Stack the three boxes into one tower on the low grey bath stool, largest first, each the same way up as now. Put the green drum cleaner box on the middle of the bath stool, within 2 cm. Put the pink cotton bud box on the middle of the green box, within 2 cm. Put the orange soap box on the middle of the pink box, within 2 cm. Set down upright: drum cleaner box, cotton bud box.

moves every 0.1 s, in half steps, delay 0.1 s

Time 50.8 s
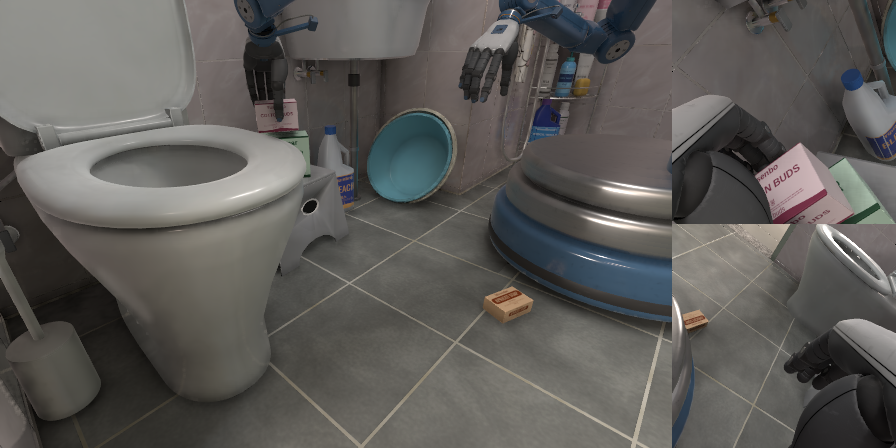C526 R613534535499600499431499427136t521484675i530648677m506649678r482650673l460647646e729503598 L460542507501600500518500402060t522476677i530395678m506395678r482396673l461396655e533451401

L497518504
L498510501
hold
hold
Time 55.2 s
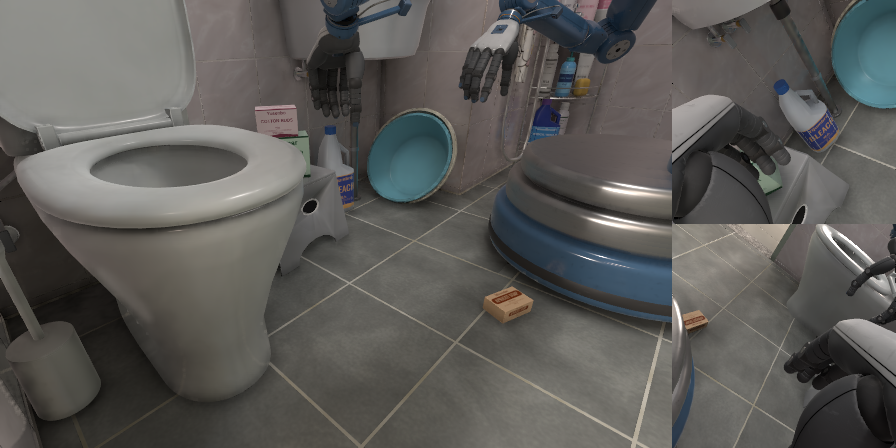C526 R613534535499600499431499428136t521484675i530648677m506649678r482650673l460647646e729503598 L509539472508600503527500404089t521489676i530379678m506378678r482378673l461375655e546413364

L569562440500496496500
L565558447500496496500
L555550454500496496500
L549544459
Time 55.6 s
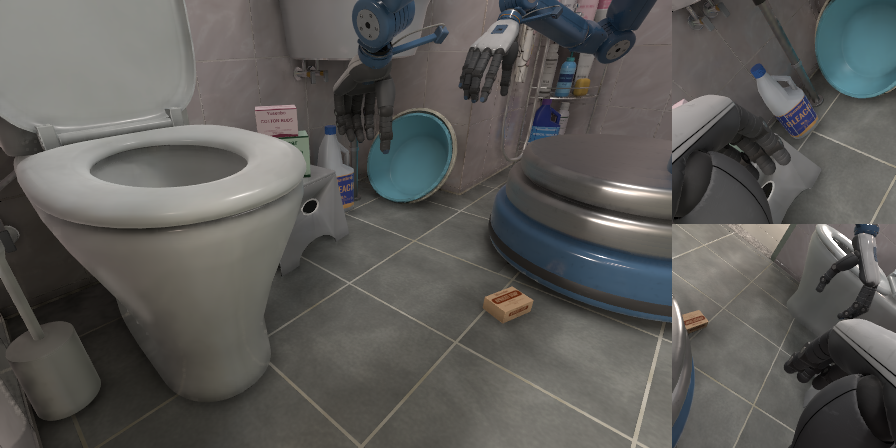C526 R613534535499600499431499428136t521484675i530648677m506649678r482650673l460647646e729503598 L524550460510599504530501405089t521489676i530379678m506378678r482378673l461375655e548408361

L538534468498498496500
L518520482
L505510491
Re504500500 L504506494e506502495
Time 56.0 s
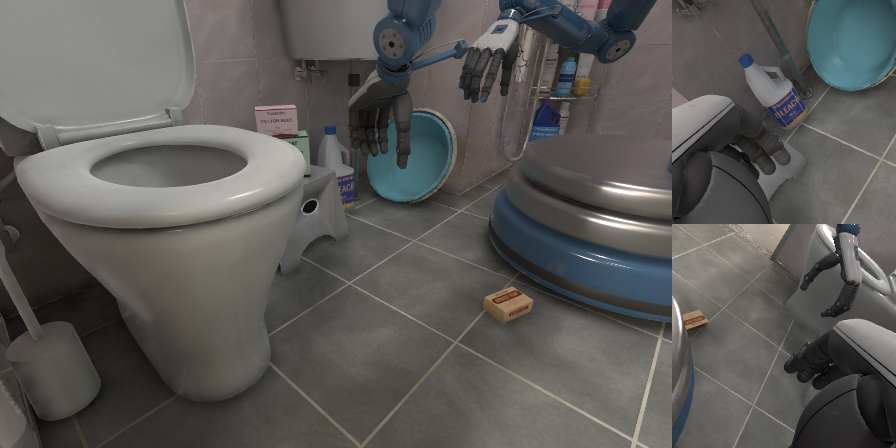C526 R613534535499600499431499428136t521484675i530648677m506649678r482650673l460647646e729503598 L531556454511599503532500405089t521489676i530379678m506378678r482378673l461375655e548408361

Re503498501 L504506494e507502492
Re501496502 L502506495e507504492
Re501496502 L504508494e507504492
Re501498502 L504508494e507504492
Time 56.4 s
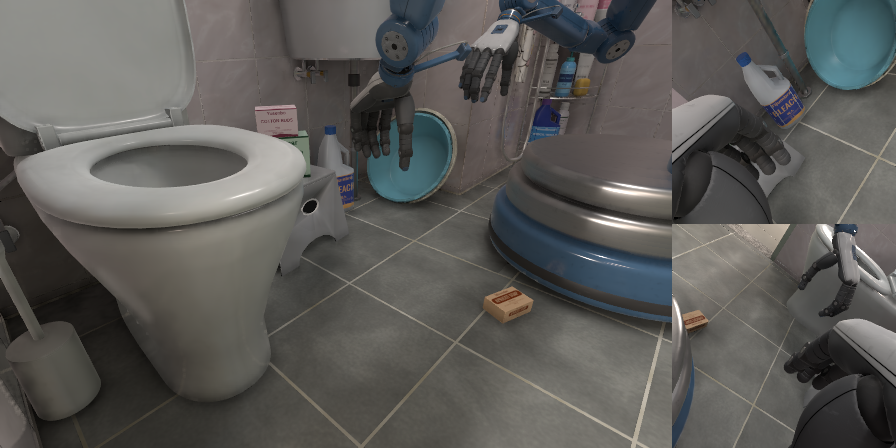C526 R613534535499600500431499428136t521484675i530648677m506649678r482650673l460647646e729503598 L532557453511599503532499405089t521489676i530379678m506378678r482378673l461375655e549409360

Re501498502 L504508494502498499500e507504492
Re501498502 L503506492e507502492
L504508494e506500495
Re503498501 L505510493e506504495
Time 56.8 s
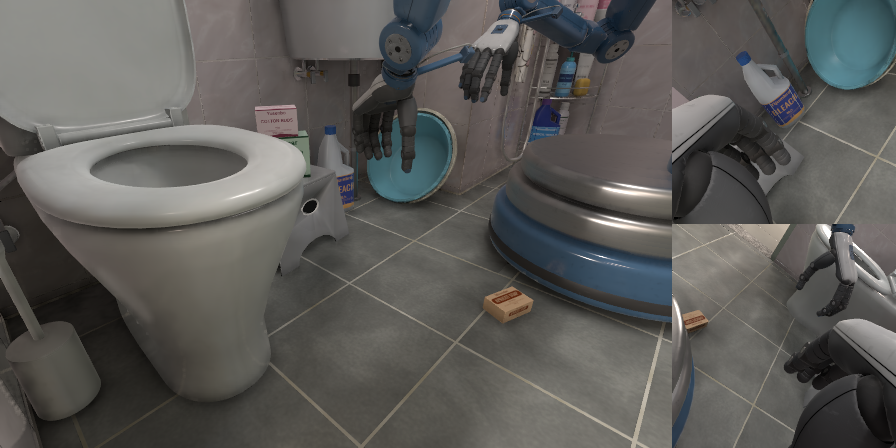C526 R613534535499600499431499428136t521484675i530648677m506649678r482650673l460647646e728503599 L533558453511599504533500406089t521489676i530379678m506378678r482378673l461375655e550409359

Re504502494 L505510493e505504496
L505508493e505500496
L504508494e503500496
Re501500502 L504508494e503502496
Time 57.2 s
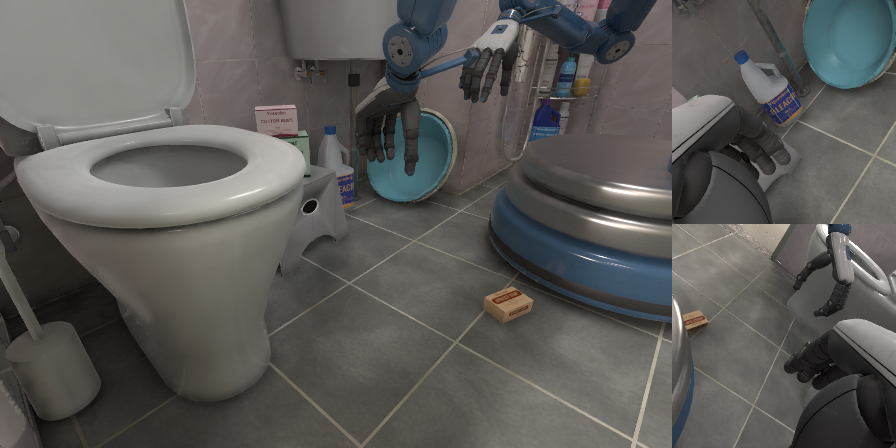C526 R613534535499600499431499428136t521484675i530648677m506649678r482650673l460647646e728503598 L535559451511599504533500406089t521489676i530379678m506378678r482378673l461375655e550410359

L502506495e501498497
L502506495e502498499
Re503498501 L504508494e504502498
L504508494
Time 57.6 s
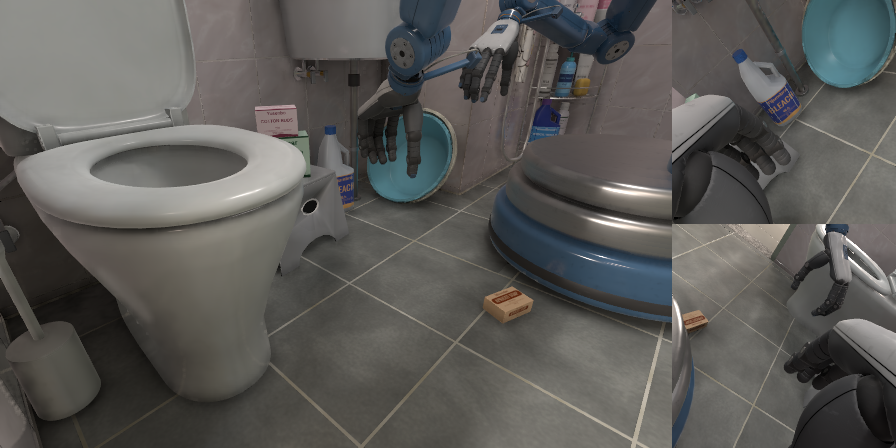C526 R613534535499600499431499428136t521484675i530648677m506649678r482650673l460647646e728503598 L536560451511599504533500406089t521489676i530379678m506378678r482378673l461375655e550410359

L505508496
L505508493
L504508494
L502506495501498497500
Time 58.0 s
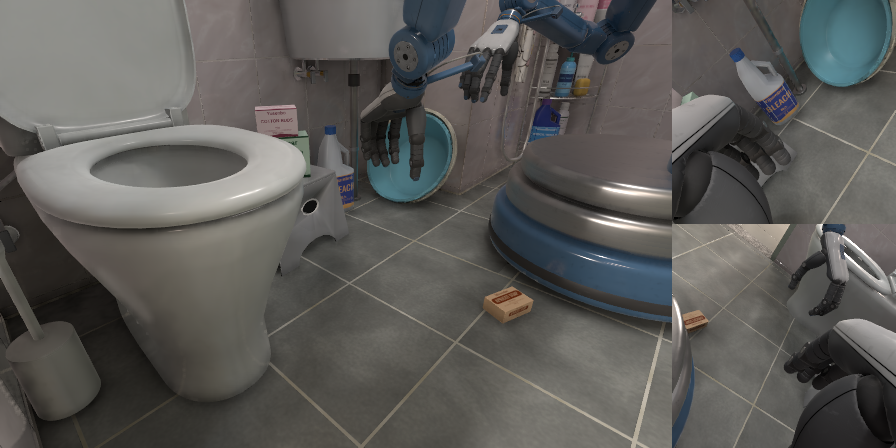C526 R613534535499600499431499428136t521484675i530648677m506649678r482650673l460647646e728503598 L537561449511599504533500406089t521489676i530379678m506378678r482378673l461375655e550411359

L503506496
L504508494
L520522482
L546544462499498498500
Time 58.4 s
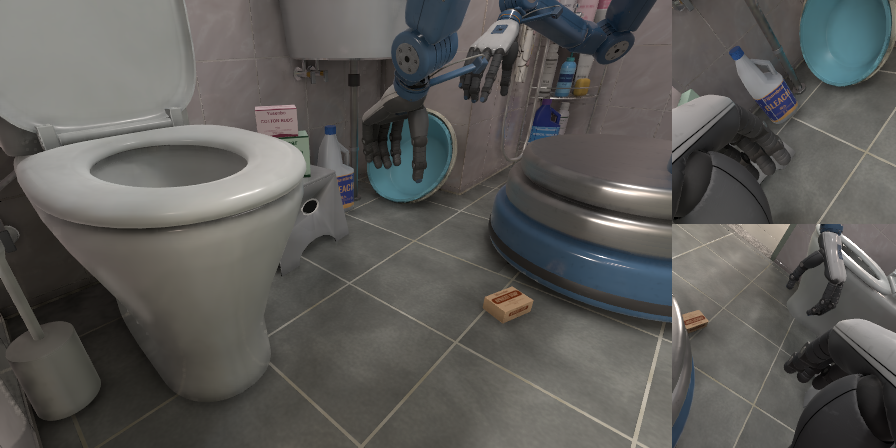C526 R613534535499600499431499428136t521484675i530648677m506649678r482650673l460647646e728503598 L539562449512599504534500406089t521489676i530379678m506378678r482378673l461375655e550411359

L566560448501496497500
L573564443502494499500e482522518
L571560449502496499500e478524524
L557552457499496498500
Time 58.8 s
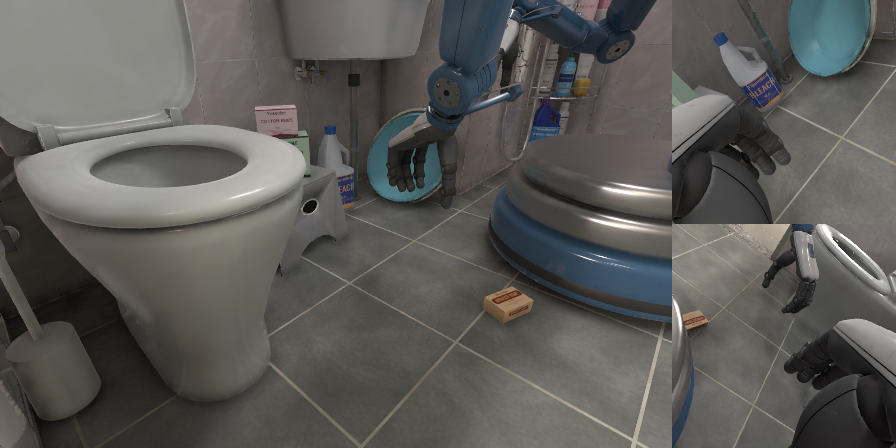C526 R613534535499600499431499428136t521484675i530648677m506649678r482650673l460647646e728503598 L554574438513599506537501407089t522489676i530379678m506378678r482378673l461375655e548415361

L554550461
L559552456498496496500
L567560450
L574564447499496498500
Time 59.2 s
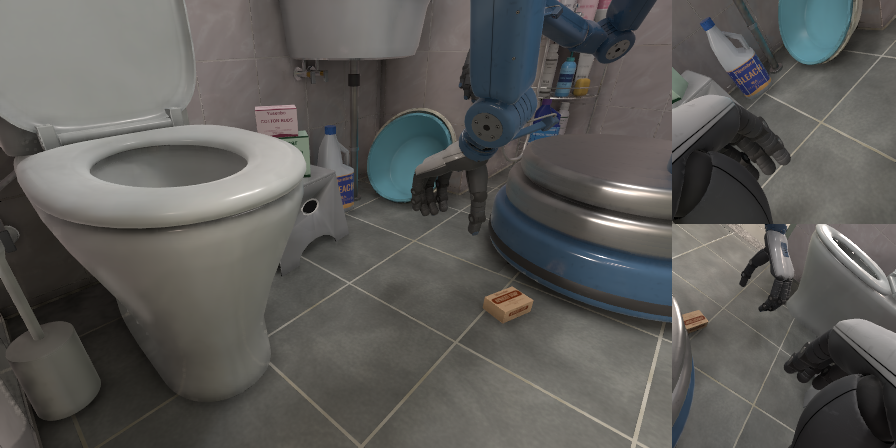C526 R613534535499600499431499428136t521484675i530648677m506649678r482650673l460647646e729503598 L567585428514599506540500408089t521489676i530379678m506378678r482378673l461375655e544422367

L573564448501496497500
L573564448499496498500e495578540
L573564449499496498500e501582539
L567558455499496498500e515574522
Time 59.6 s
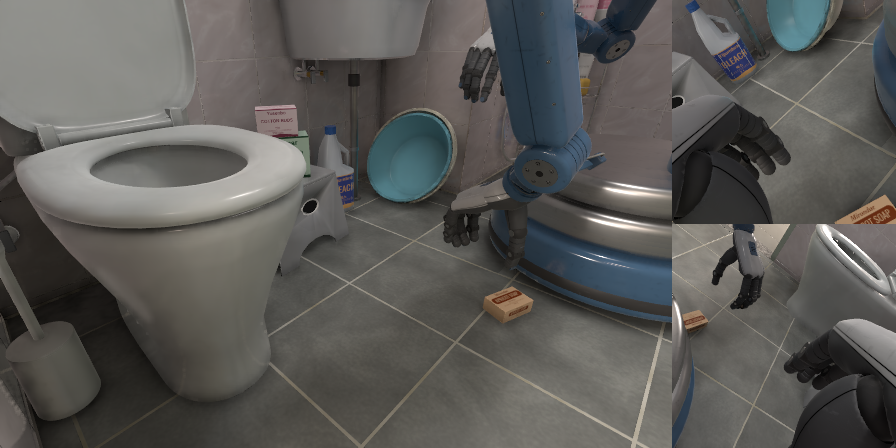C526 R613534535499600499431499428136t521484675i530648677m506649678r482650673l460647646e729503598 L583599417515599508543501410089t521489676i530379678m506378678r482378673l461375655e542437375

L558552459e529560500
L546542467497498499500e532544487
L538534473e531534485
L525522483500498500500e521520488
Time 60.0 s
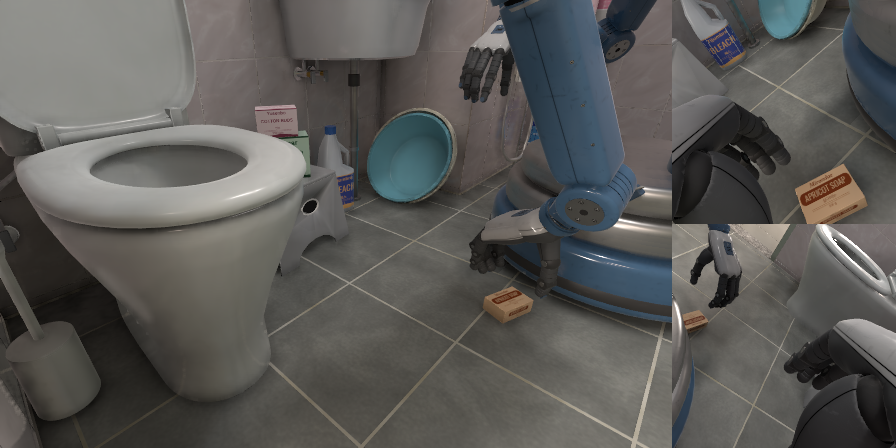C526 R613534535499600499431499428136t521484675i530648677m506649678r482650673l460647646e729503598 L595609408516598508545500411089t522489676i530379678m506378678r482378673l461375655e547452377

hold
hold
hold
L500504500t500499500
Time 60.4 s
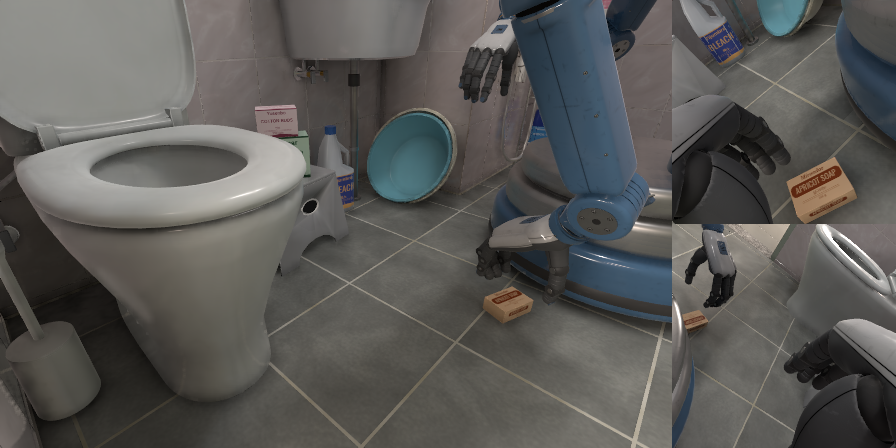C526 R613534535499600499431499428136t521484675i530648677m506649678r482650673l460647646e728503598 L597611407515598508546501411089t521489676i530379678m506378678r482378673l461375655e550455376

L501516511t500495500i500504500m500504500r500504500l500503500e506508499
L500530524t500494500i500505500m500505500r500505500l500504500e516520497
L502544537t500495500i500505500m500505500r500505500l500504500e522532500
L503554543i500501500m500501500l500503500e520542510
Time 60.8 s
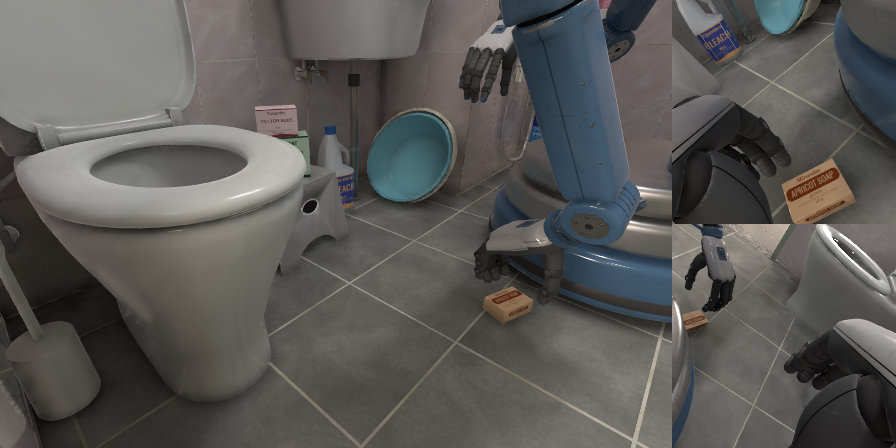C526 R613534535499600499431499428136t521484675i530648677m506649678r482650673l460647646e728503598 L598615411516598508546500411080t522484676i530383678m506382678r482382673l461378655e551457376

L503558543t500493500i500503500m500502500
L503556539t499500500i500501500m500501500
L504550527t500497500i500503500m500503500
L506544517t500503500i500499500m500501500
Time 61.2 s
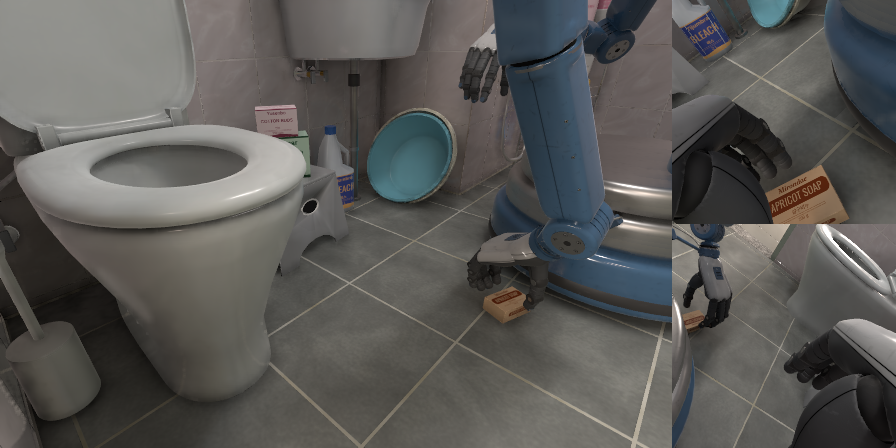C526 R613534535499600499431499428136t521484675i530648677m506649678r482650673l460647646e728503598 L599628419516598509546500411074t521481676i530385678m506384678r482384673l461381655e555468380

L506536508i500499500
L504526503t500502500i500499500
L501514502
L498504501498502501500
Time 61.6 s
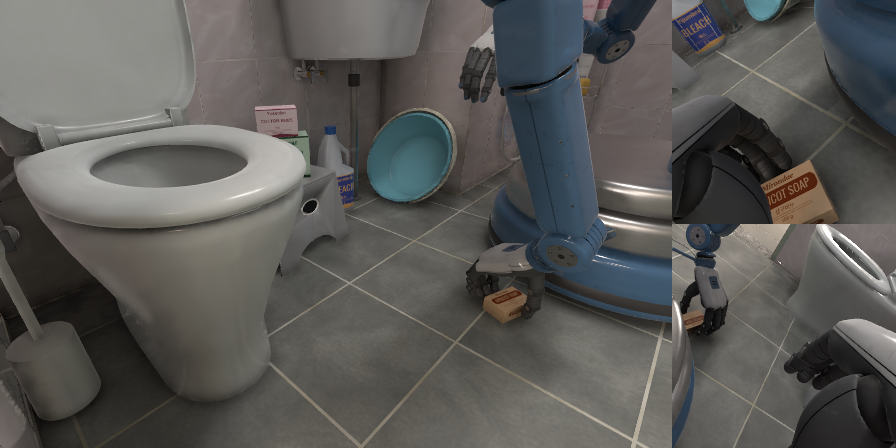C526 R613534535499600499431499428136t521484675i530648677m506649678r482650673l460647646e728503598 L600634421516598509546500411076t521482676i530385678m506385678r482384673l461381655e559475384

hold
hold
hold
hold
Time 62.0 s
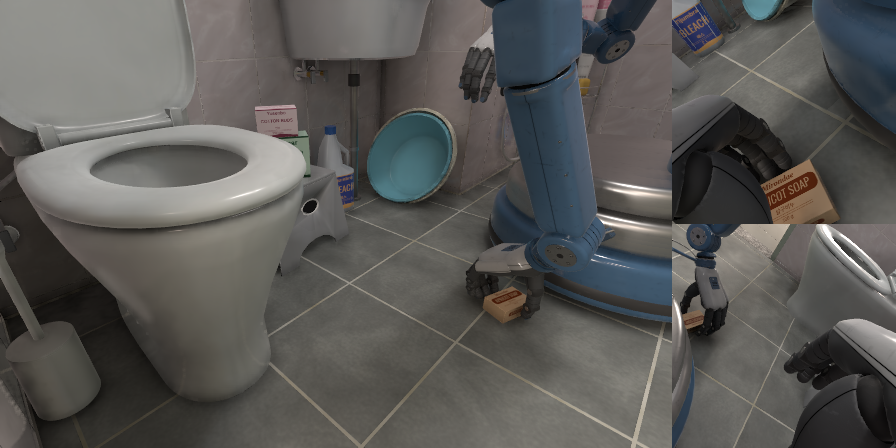C526 R613534535499600499431499428136t521484675i530648677m506649678r482650673l460647646e728503598 L599634421515599508545500411076t521482676i530385678m506385678r482384673l461381655e559475384

hold
hold
hold
Lt500496500i500504500m500504500r500504500l500502500
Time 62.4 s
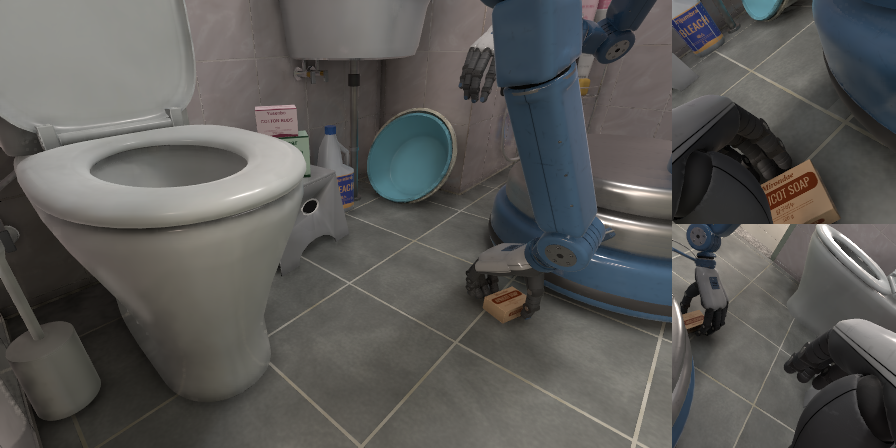C526 R613534535499600499431499428136t521484675i530648677m506649678r482650673l460647646e728503598 L599634421515599508545500411076t521482676i530385678m506385678r482384673l461381655e559475384

Lt500495500i500505500m500506500r500505500l500503500
Lt500495500i500505500r500505500l500503500
Lt500496500i500505500m500506500r500505500l500503500
Lt500496500i500505500m500506500r500505500l500503500
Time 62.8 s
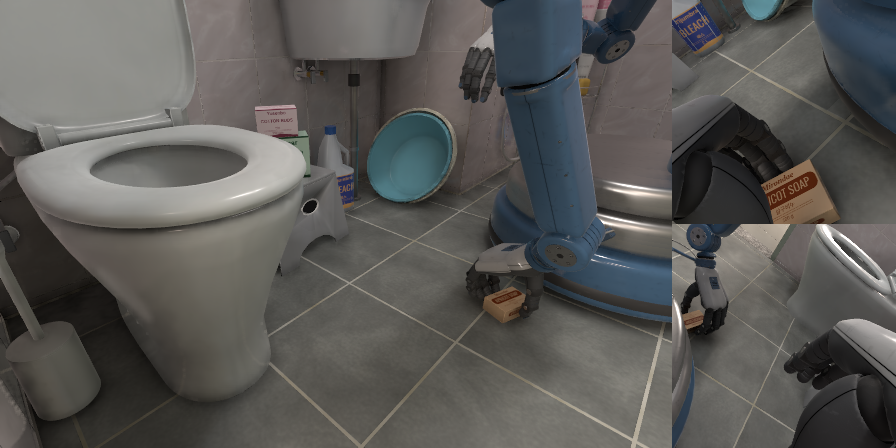C526 R613534535499600499431499428136t521484675i530648677m506649678r482650673l460647646e728503598 L599634421515599508545500411066t522478676i530390678m506391678r482389673l461384655e559475384

Lt500496500i500505500m500506500r500505500l500503500
Lt500496500i500506500m500506500r500505500l500503500
Lt500501500i500506500m500501500r500505500l500503500
L502502499t499500500i500501500m500501499r500506500l500503500
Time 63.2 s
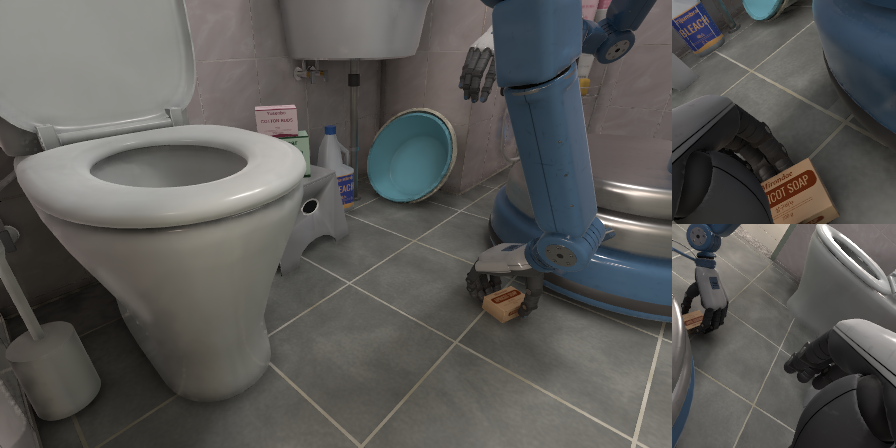C526 R613534535499600499431499428136t521484675i530648677m506649678r482650673l460647646e728503598 L599634421515599508545500411057t522475677i530397678m506397679r482395673l461388655e559475384

Lt500495499i500501499m500502499r500506500l500506500
Lt500490499i500502499m500503499r500501500l500508500
Lt501488498i500504499m500503499r500502499l500508500
Lt500489499
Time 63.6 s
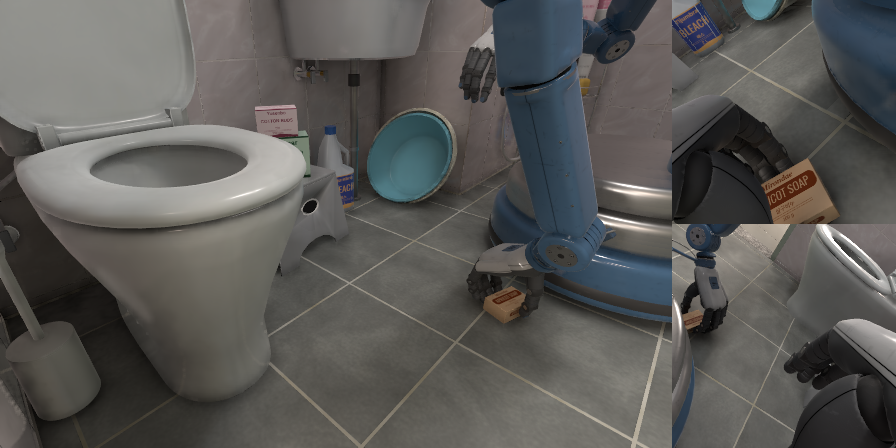C526 R613534535499600499431499428136t521484675i530648677m506649678r482650673l460647646e728503598 L600634421515599508545500411056t522475677i530397678m506398678r482399673l461396655e559475384

Lt500489499i500505500m500504500l500503500e510496484
Lr500501500e519492471
Lm500504499e520492468
Le521494470
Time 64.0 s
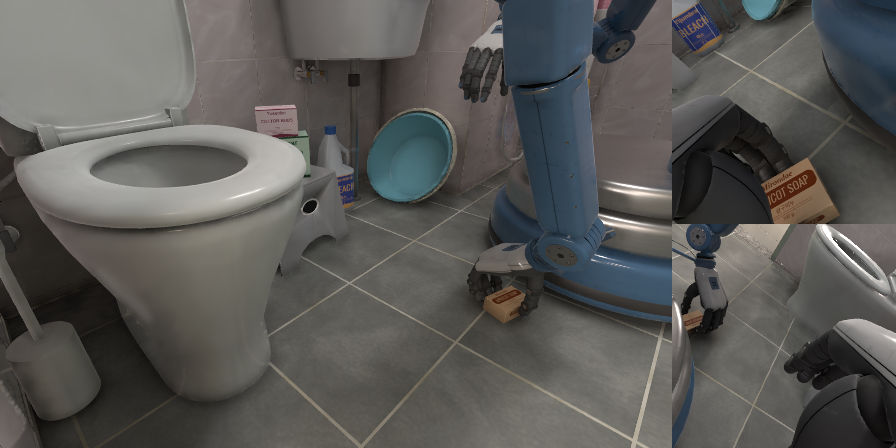C526 R613534535499600499431499428136t521484675i530648677m506649678r482650673l460647646e728503598 L600634421515599508545500411056t522474677i530397678m505398678r482399673l461400655e561474381

Le521494470
Le522494472
Le523496474
Le523496474
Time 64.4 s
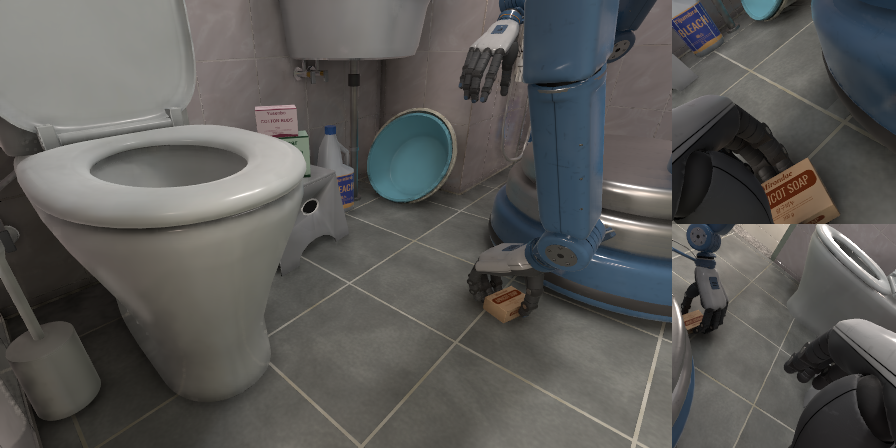C526 R613534535499600499431499428136t521484675i530648677m506649678r482650673l460647646e728503598 L600634421515599508545500411056t522474677i530397678m505398678r482399673l461400655e565473375

Le524496475
Le524496475
Le525496477
Le525498477
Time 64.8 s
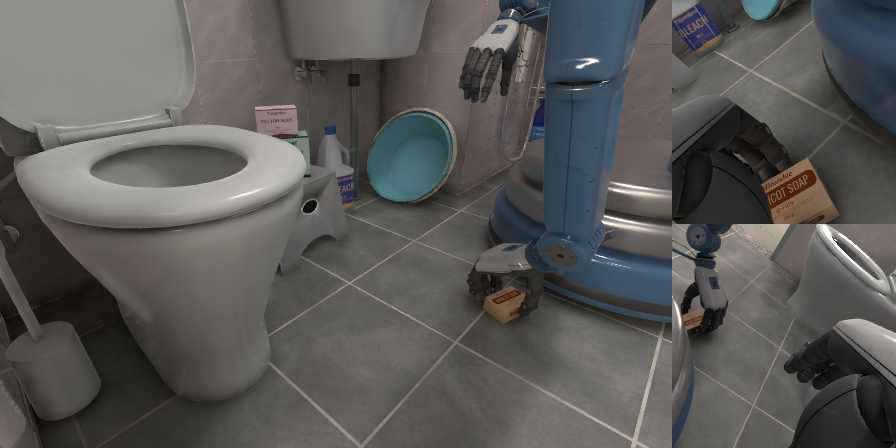C526 R613534535499600499431499428136t521484675i530648677m506649678r482650673l460647646e728503598 L600634421515599508545500411055t522474677i530397678m505398678r482399673l461400655e570472370

Lt499490499e525498477
Le525498479
Le528498480
L498498501e524494480
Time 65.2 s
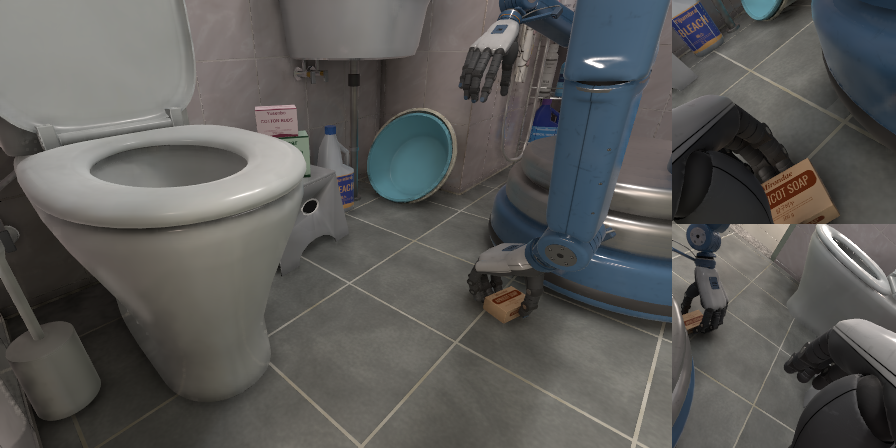C526 R613534535499600499431499428136t521484675i530648677m506649678r482650673l460647646e728503598 L600634421516598508545500411056t522475677i530398678m505398678r482399673l461400655e575472365

L491484504e505484482
L481468511
L469452519
L459442526
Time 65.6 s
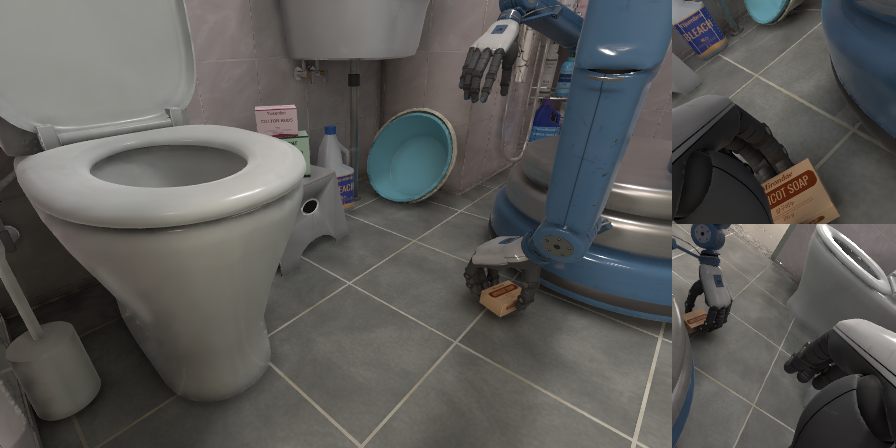C526 R613534535499600499431499428136t521484675i530648677m506649678r482650673l460647646e728503598 L597629423515599508545500411056t522475677i530398678m505398678r482399673l461400655e577468361

L443432534
L434428538e463438487
L429428543
L429432543
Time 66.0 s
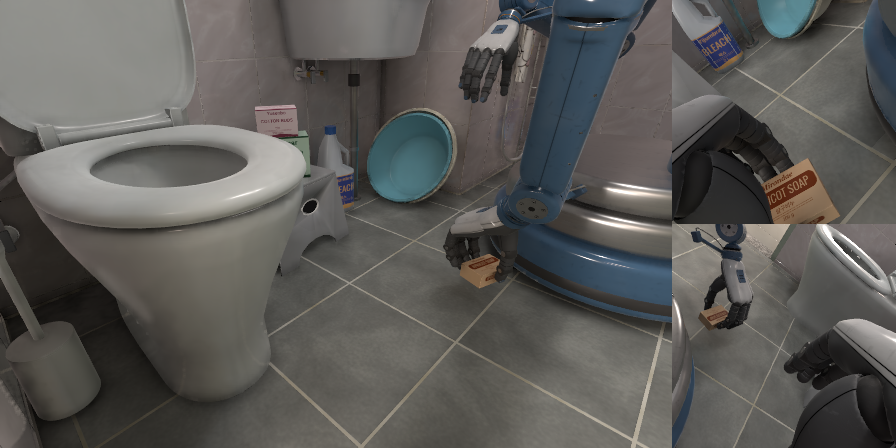C526 R613534535499600499431499428136t521484675i530648677m506649678r482650673l460647646e728503598 L584614430515599507545500411056t522475677i530398678m505398678r482399673l461400655e569456358

L428432543
L428432543
L426434544
L427434542
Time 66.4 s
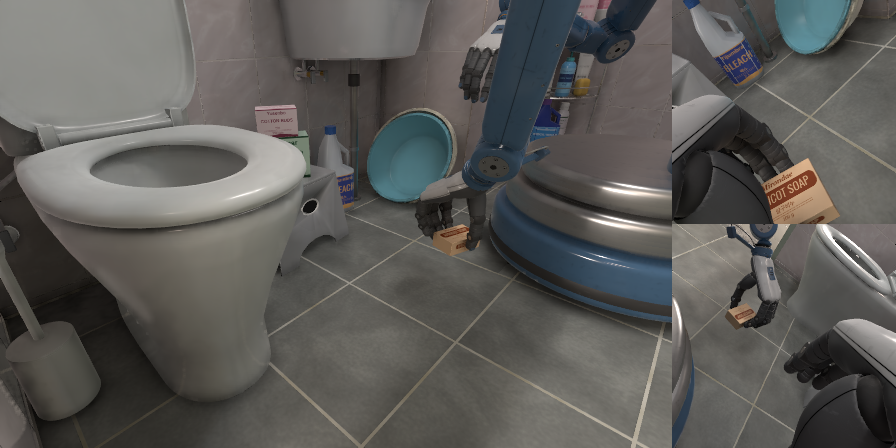C526 R613534535499600500431499428136t521484675i530648677m506649678r482650673l460647646e728503598 L568599440515599507545500411056t522475677i530398678m505398678r482399673l461400655e561444358

L426432540502502499500
L425432538500504500500
L423434539500504500500
L424434536
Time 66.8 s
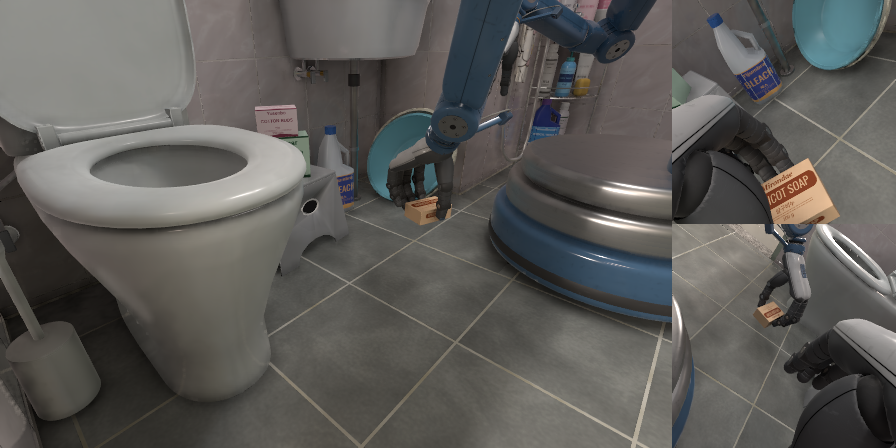C526 R613534535499600500431499428136t521484675i530648677m506649678r482650673l460647646e728503598 L552584448516599507543500410056t522475677i530398678m505398678r482399673l461400655e554432360

L423432534502504499500
L421430533502506499500
L422432533500506500500
L422432533500506500500
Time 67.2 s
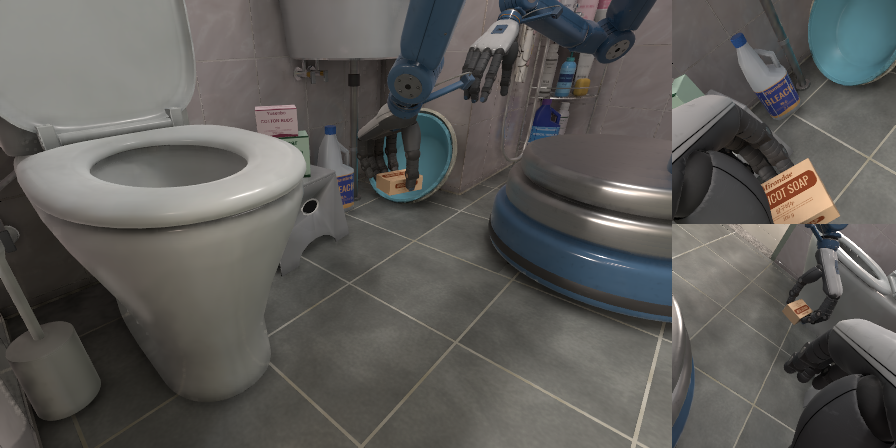C526 R613534535499600500431499428136t521484675i530648677m506649678r482650673l460647646e728503598 L535568456516598507540500408056t522475677i530398678m505398678r482399673l461400655e550422361

L421434529500506500500
L420434532502506499500t498489498r501502500
L419436534503506501500
L419440539501506502500
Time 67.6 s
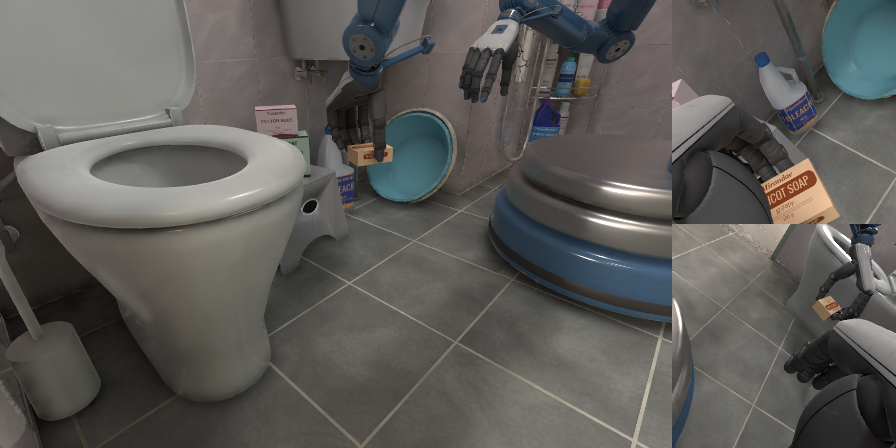C526 R613534535499600500431499428136t521484675i530648677m506649678r482650673l460647646e728503598 L518553463517598506535500406056t521475677i530398678m505398678r482398673l461400655e548416362

L417444540500506500500
L416446542500506500500
L418448546501506502500
L418450550501506502500t500489499i499504499
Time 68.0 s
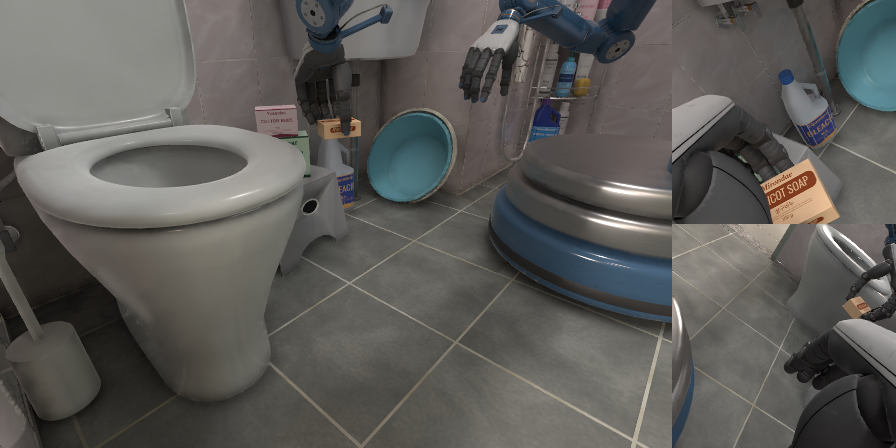C526 R613534535499600500431499428136t521484675i530648677m506649678r482650673l460647646e729503598 L500541472517598505530500405056t521475677i530398678m505398678r482398673l461400655e546420364

L419452552500506500500
L417454553500504500500
L418458555501504502500
L419460554501504502500
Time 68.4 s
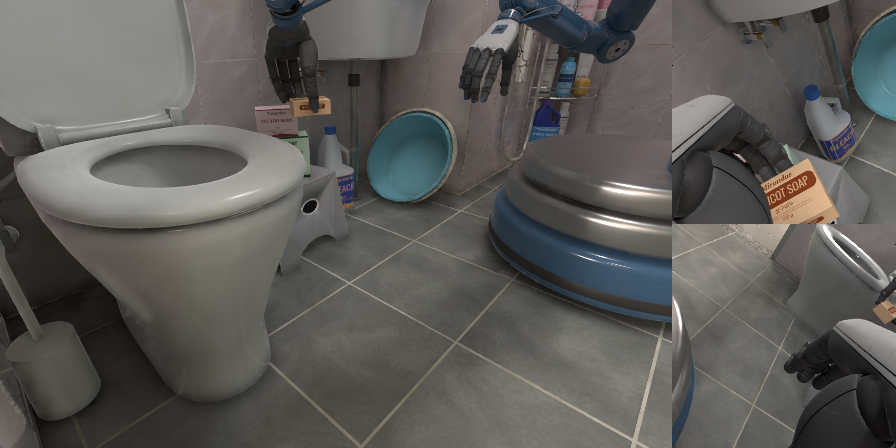C526 R613534535499600500431499428136t521484675i530648677m506649678r482650673l460647646e728503598 L482530483518598505526500403056t521475677i529398678m505398678r483399673l461400655e543432372

L428466550499504503500
L438472543499504503500
L452480534
L466486525e488520535
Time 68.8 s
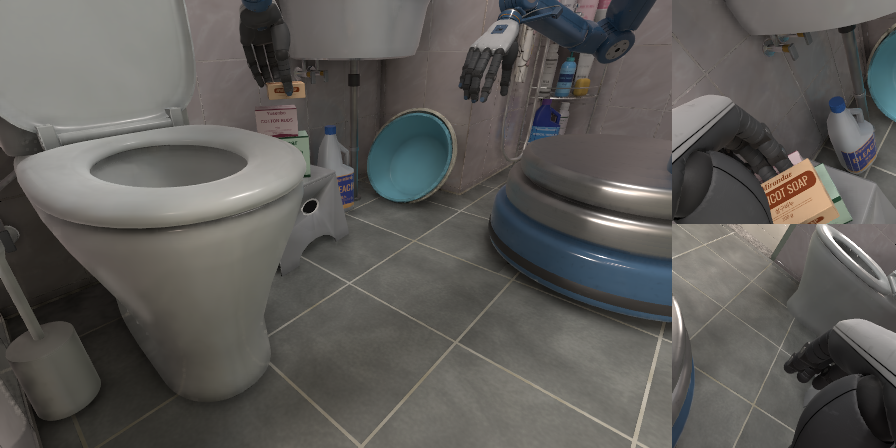C526 R613534535499600500431499428136t521484675i530648677m506649678r482650673l460647646e728503598 L468522494518598504522500402056t521475677i529397678m505398678r483399673l461400655e537442386

L482494513
L495502504501500502500
Lt501489498m501503499
hold
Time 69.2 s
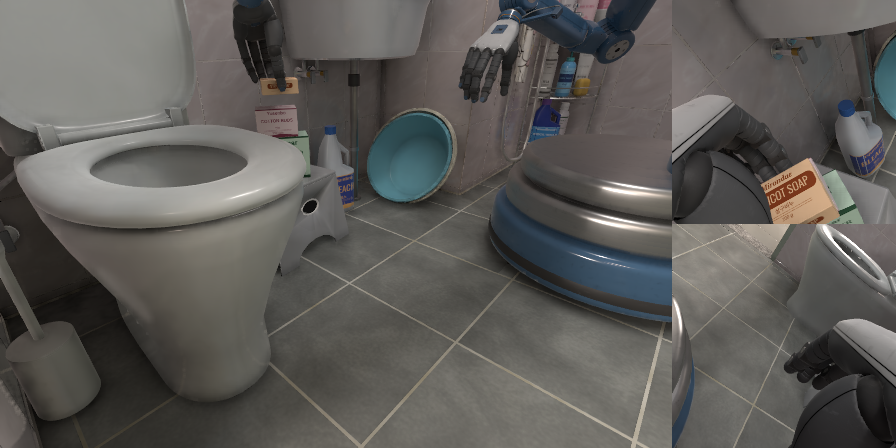C526 R613534535499600499431499428136t521484675i530648677m506649678r482650673l460647646e729503598 L465521496517598504522500402056t521475677i529397678m505398678r483399673l461400655e535445391

hold
hold
L497504499
hold
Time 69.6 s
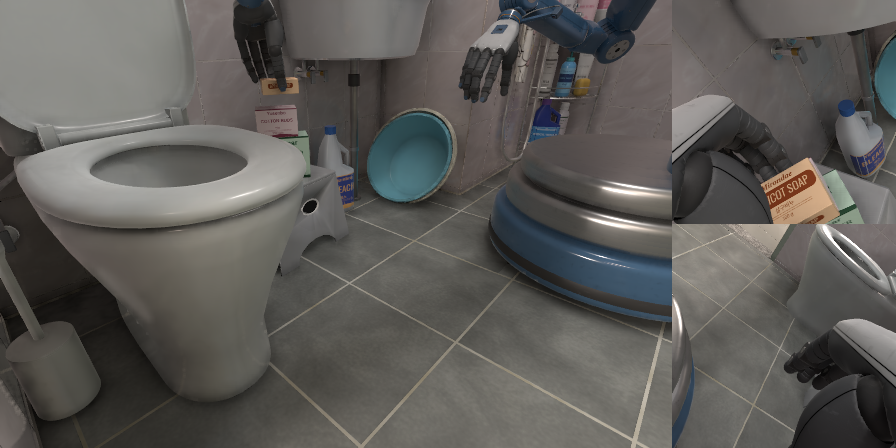C526 R613534535499600499431499428136t521484675i530648677m506649678r482650673l460647646e729503598 L465521496517598504522500402056t522474676i529397678m506398678r483399673l461400655e535445391

L497504499
hold
hold
L491506518500504500500
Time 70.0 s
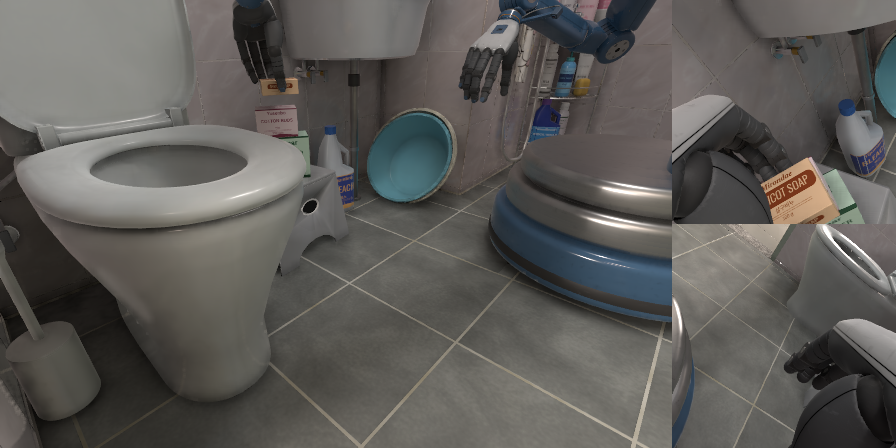C526 R613534535499600499431499428136t521484675i530648677m506649678r482650673l460647646e729503598 L464521496517598504522500402056t522474676i529397678m506398678r483399673l461400655e535445391

L482514537500506500500
L479524550499508498500
L479530548500506500500
L484534536498504501500
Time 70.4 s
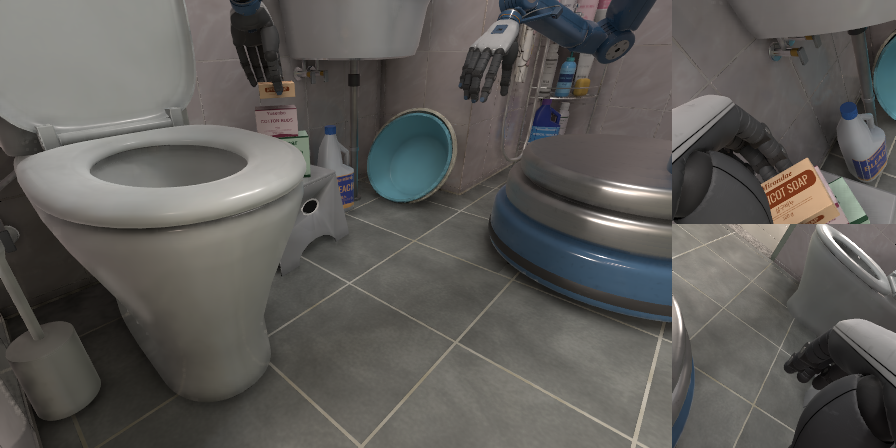C526 R613534535499600500431499428136t521484675i530648677m506649678r482650673l460647646e728503598 L461524504518598503518500402056t522474676i529397678m506398678r483399673l461400655e533450400

L491536522499504503500
L494528512501502502500
L495520504
hold
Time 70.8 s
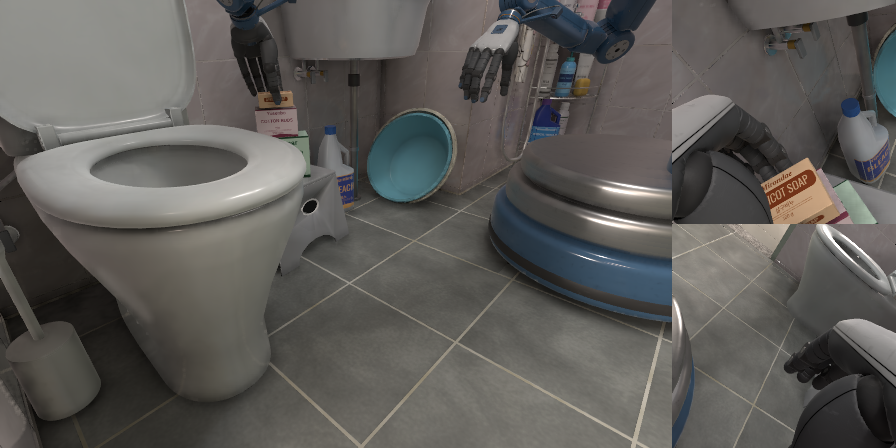C526 R613534535499600499431499428136t521484675i530648677m506649678r482650673l460647646e728503598 L459531508518598503516500401056t522474676i529397678m506398678r483399673l461400655e532454408

hold
L499502498
hold
Lt500492499i500504499r500502499
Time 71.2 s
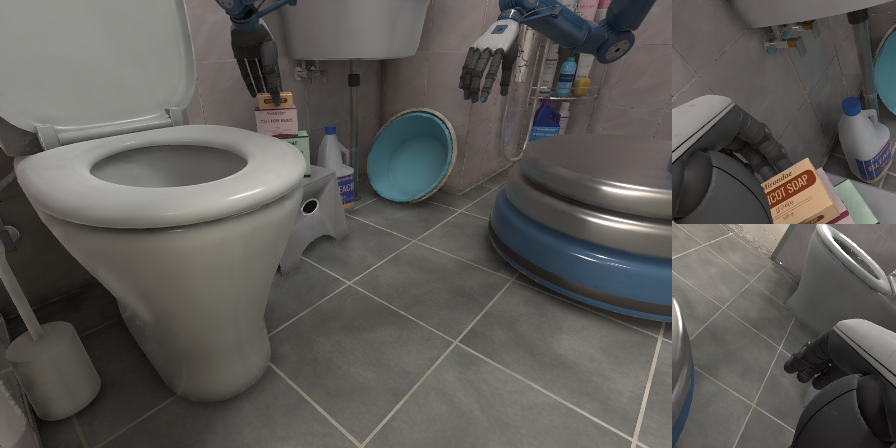C526 R613534535499600499431499428136t521484675i530648677m506649678r482650673l460647646e729503598 L459531508517598503516500401056t522474676i529397678m506398678r483399673l461400655e532454409

Lt500497500i500501500m500501500r500501500
Lt500501500i500499500m500499500r500499500
Ll500499500
Li500499500m500499500r500498500l500498500
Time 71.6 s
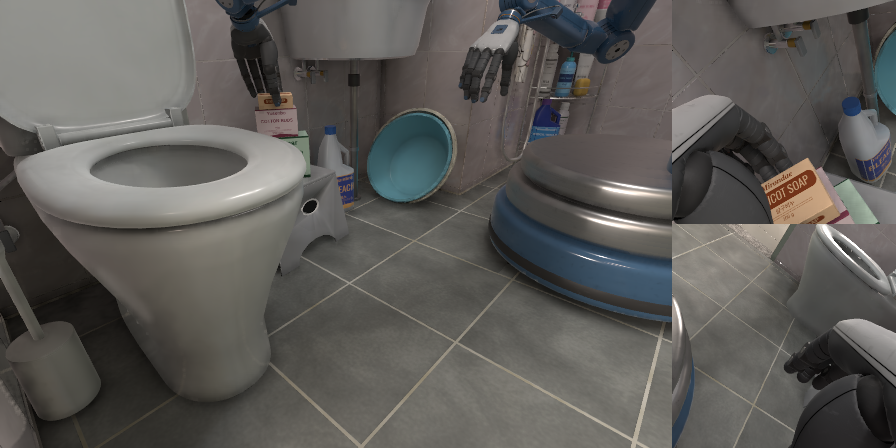C526 R613534535499600499431499428136t521484675i530648677m506649678r482650673l460647646e729503598 L459531508517598503516500401058t522476677i529396678m506397678r482398673l461400655e532454409

Lt500501500i500499500m500499500
Lt500503500i500497500m500497500r500497500l500496500
Lt500506500i500492500m500492500r500492500l500491500
Lt500508500i500490500m500489500r500487500l500485500
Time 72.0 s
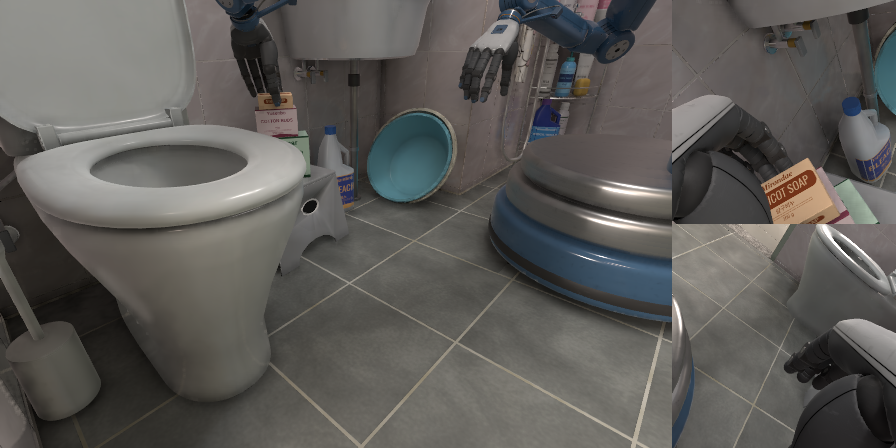C526 R613534535499600499431499428136t521484675i530648677m506649678r482650673l460647646e728503598 L459531508517598503516500401063t522478677i529394678m506394678r482395673l461396655e532454408

Lt500509500i500489500m500488500r500486499l500484500
Lt500505500
Ll500495499
hold
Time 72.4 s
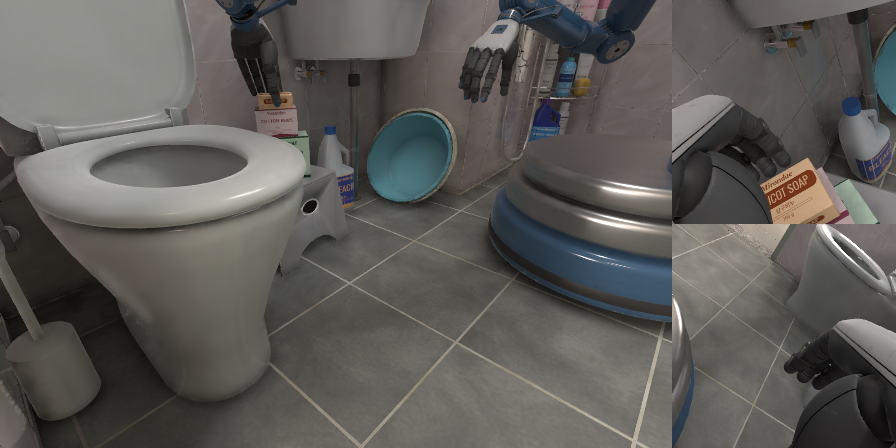C526 R613534535499600499431499428136t521484675i530648677m506649678r482650673l460647646e728503598 L459531508517598503516500401084t522487677i530382678m506381678r482380672l461379656e532454408

hold
L500502500t500499500
L500488500
L500470500
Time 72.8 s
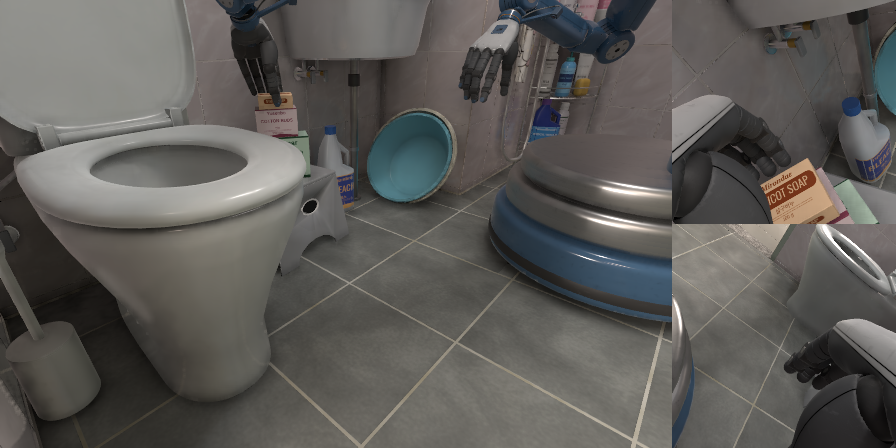C526 R613534535499600499431499428136t521484675i530648677m506649678r482650673l460647646e728503598 L459531508517598503516500401084t522486677i530381678m506381678r482380672l461378655e532454408

L503450496
L512440488
L528436471
L545442454
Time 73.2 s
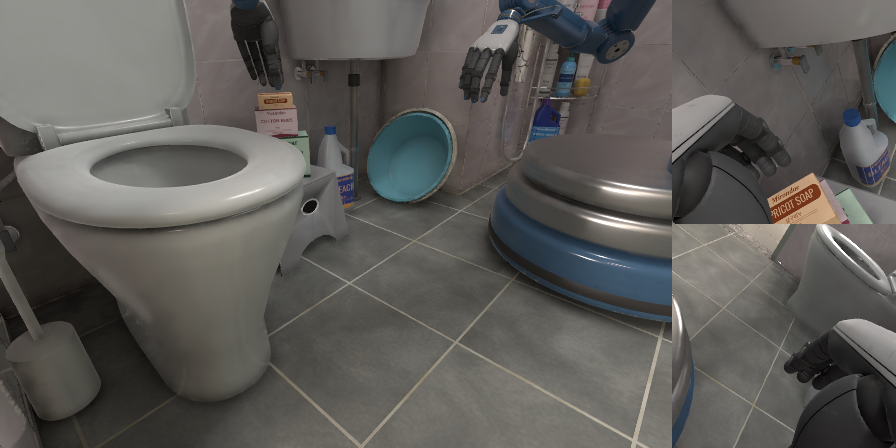C526 R613534535499600499431499428136t521484675i530648677m506649678r482650673l460647646e728503598 L462519507517599503516500401084t522486677i530381678m506381678r482380672l461378655e531450404

L557464439
L565488431
L560504436
L549512445
